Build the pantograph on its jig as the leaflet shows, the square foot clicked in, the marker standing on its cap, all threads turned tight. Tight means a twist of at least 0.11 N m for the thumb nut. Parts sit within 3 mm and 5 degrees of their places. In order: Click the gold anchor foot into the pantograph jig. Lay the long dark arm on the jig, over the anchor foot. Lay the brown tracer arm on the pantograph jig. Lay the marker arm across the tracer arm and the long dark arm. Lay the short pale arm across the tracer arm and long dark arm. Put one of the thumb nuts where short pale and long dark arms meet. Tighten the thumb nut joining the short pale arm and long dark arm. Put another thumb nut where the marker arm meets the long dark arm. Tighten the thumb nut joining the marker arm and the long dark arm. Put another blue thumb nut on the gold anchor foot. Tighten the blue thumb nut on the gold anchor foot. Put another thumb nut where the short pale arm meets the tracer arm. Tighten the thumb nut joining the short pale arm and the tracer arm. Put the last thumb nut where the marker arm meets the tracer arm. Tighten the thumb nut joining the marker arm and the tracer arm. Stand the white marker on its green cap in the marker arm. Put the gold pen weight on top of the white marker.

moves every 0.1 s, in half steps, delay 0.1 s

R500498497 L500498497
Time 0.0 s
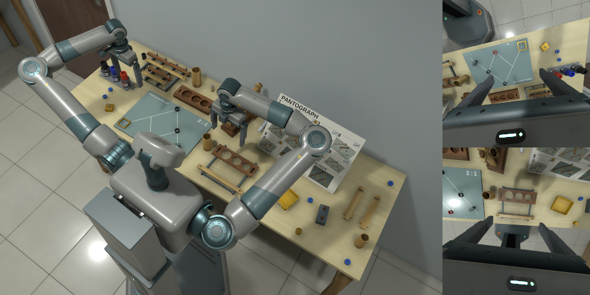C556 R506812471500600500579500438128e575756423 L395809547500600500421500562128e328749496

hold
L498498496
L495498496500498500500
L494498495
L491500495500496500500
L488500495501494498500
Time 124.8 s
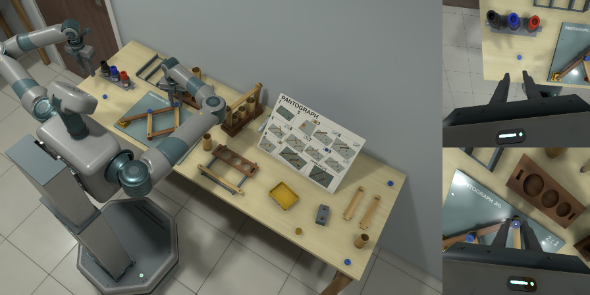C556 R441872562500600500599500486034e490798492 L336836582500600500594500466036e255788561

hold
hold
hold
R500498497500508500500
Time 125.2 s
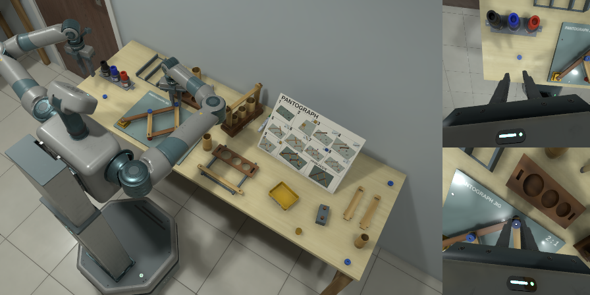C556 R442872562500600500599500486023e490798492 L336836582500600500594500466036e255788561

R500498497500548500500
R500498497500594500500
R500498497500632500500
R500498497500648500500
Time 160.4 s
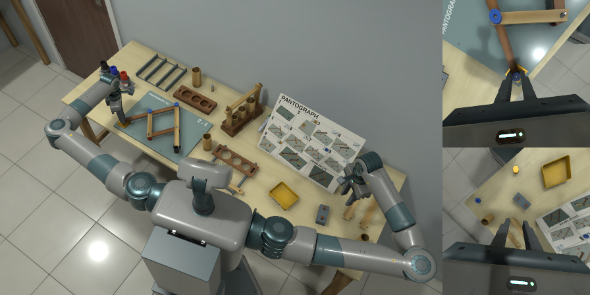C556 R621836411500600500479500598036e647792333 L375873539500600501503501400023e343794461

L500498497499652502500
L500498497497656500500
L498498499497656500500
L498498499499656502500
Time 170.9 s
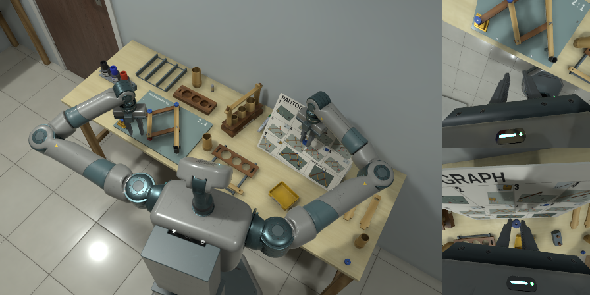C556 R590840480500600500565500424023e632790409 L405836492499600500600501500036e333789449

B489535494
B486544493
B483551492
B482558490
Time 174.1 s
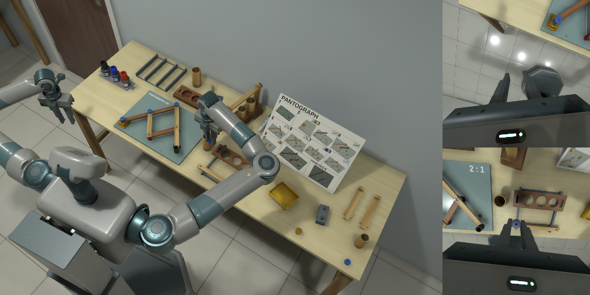C556 R481847488501600500583499444023e532791425 L326837507499600500599501490036e252789471

R342538557502442501500e398516605
R341540555502442501500
R341538555502442501500
R341540555502442501500
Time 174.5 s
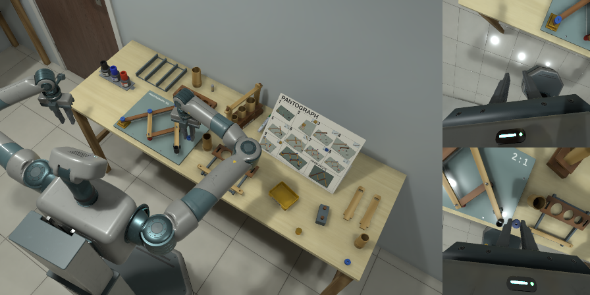C556 R456853498501600499596499473023e515794442 L326836507499600500599501490036e252789471

R342538557502442501500
R342540557502442501500
R344538555502442501500
R349538555502444501500
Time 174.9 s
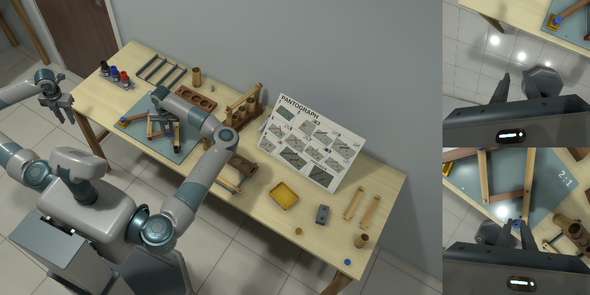C556 R431860507500600499600500505023e493797455 L326836507499600500599501490036e252789472

R377540544503454500500
R412542532503468500500
R452532516503482500500
R479518506
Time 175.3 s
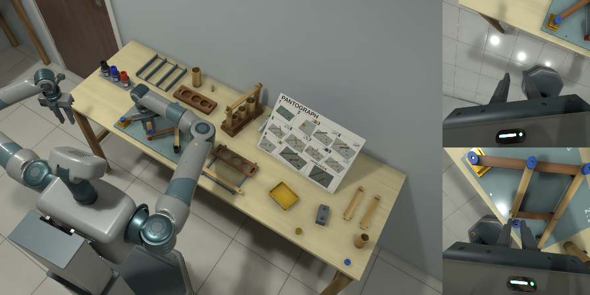C556 R412866514501600499596500529023e477800461 L326837507499600500599501490036e252789472

hold
hold
hold
hold
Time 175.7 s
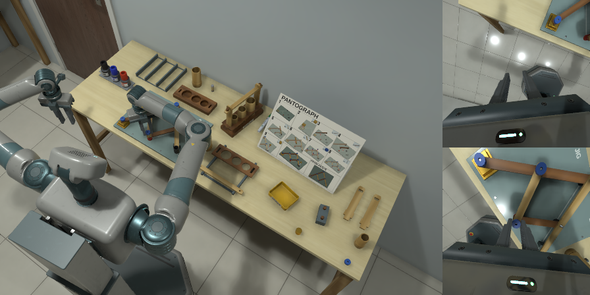C556 R410868515501600500595499531023e476801461 L326836507499600500599501490036e252789472

R502498501500500503500
R502498504
hold
R502498501
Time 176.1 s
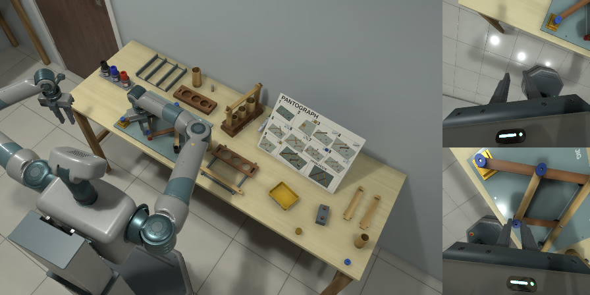C556 R410868516500600500595500531023e476801461 L326836507499600500599501490036e252789472

R501504498
R501510498
R501516498
R501516498
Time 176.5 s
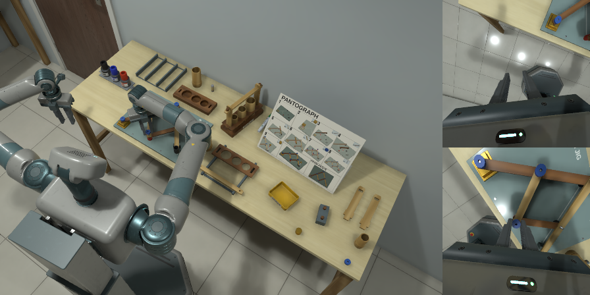C556 R410869516499600500595501531023e476801461 L326836507499600500599501490036e252789472

hold
hold
hold
R500502497500548500500
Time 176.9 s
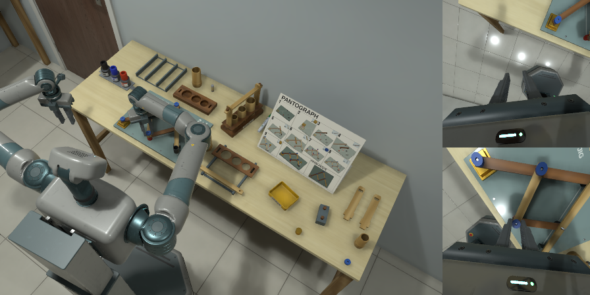C556 R410871516500600500595500531023e476802461 L326836507499600500599501490036e252789472

R500502497500594500500
R500502497500634500500
R500502497499650502500
R500502497500656503500
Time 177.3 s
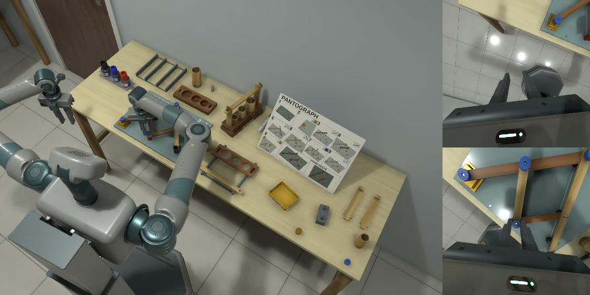C556 R410871516500600500599500485023e475803461 L326836507499600500599501490036e252789472

R500502497500658503500e500522497
R500502497500658503500
R500502497500660503500
R500502497499660502500
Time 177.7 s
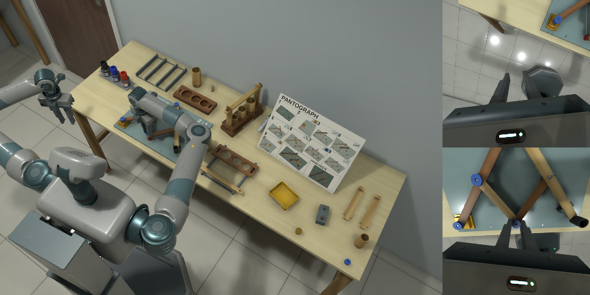C556 R410871516500600500554500416023e475805460 L326836507499600500599501490036e252789472

R500500497499660502500
R500500497499658502500
R500500497500658503500e497526497
R500500497500658503500
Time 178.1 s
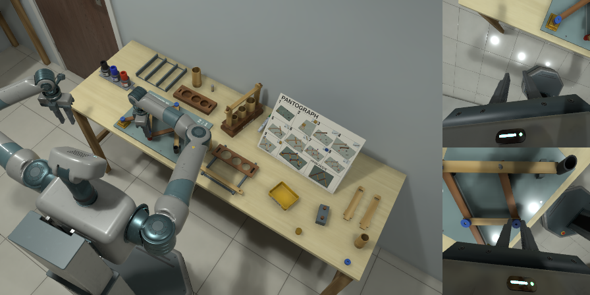C556 R410871516500600500471500404023e475807460 L326836507499600500599501490036e252789472

R500500497502658501500
R500500500500658503500
R500500500499658502500
R500500500499660502500
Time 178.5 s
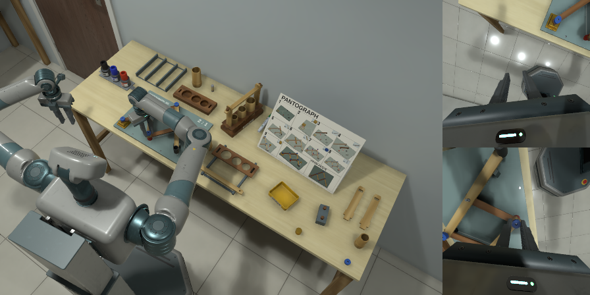C556 R410871516500600500409500458023e475811460 L326836507499600500599501490036e252789472

R500500500500660500500e491528495
R501500498502660501500
R501500498502658501500
R501500498502656501500
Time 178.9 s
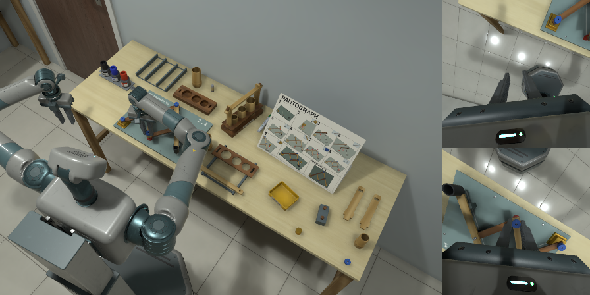C556 R410871516500600500409500542023e473814459 L326836507499600500599501490036e252789472

R501500498500642500500e494504500
R501500498500622500500
R501500498500594500500
R501500498500566500511
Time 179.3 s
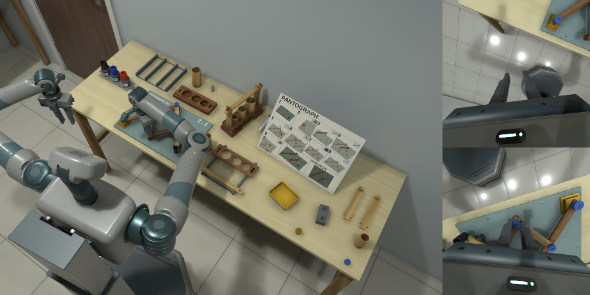C556 R410871516500600500462500592023e473815459 L326836507499600500599501490036e252789472

R501500498502540501500
hold
hold
R500496497500494500500e497488503
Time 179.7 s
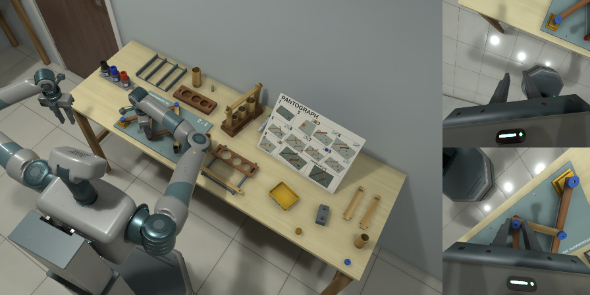C556 R410871516500600500484500599034e473816459 L326836507499600500599501490036e252789472

R500498497500452500500e508444509
R500498497500406500500e512408513
R503498497500370500500
R503496497500352500500
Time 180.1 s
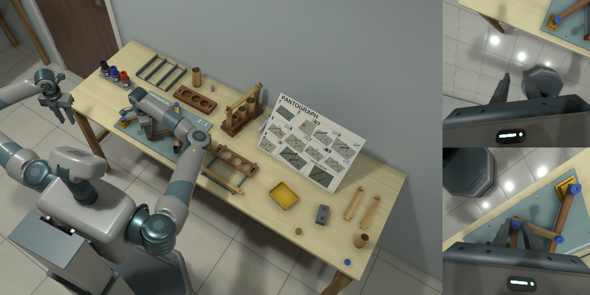C556 R410871516500600500457500590034e475806460 L326836507499600500599501490036e252789472

R503496497502346501500
R501496498502344501500
R501498498502344501500
R500498497500344500500
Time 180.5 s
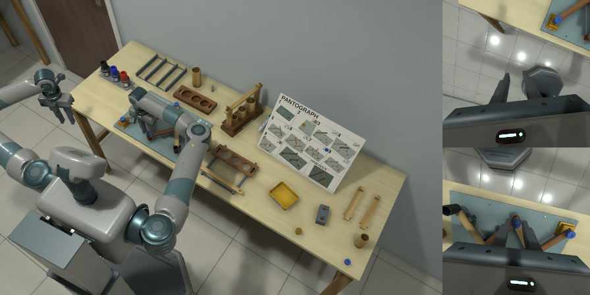C556 R410871516500600500404499529034e476802461 L326836507499600500599501490036e252789472

R500498497500344500500
R500498497502342501500
R500498497502342501500
R501498498502342501500
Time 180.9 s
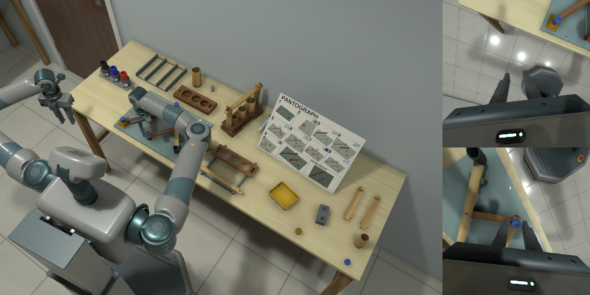C556 R410871516499600500415499447034e476801461 L326836507499600500599501490036e252789472

R500498497503344500500
R500498497503344500500
R501498496501344498500
R503496497500342500500
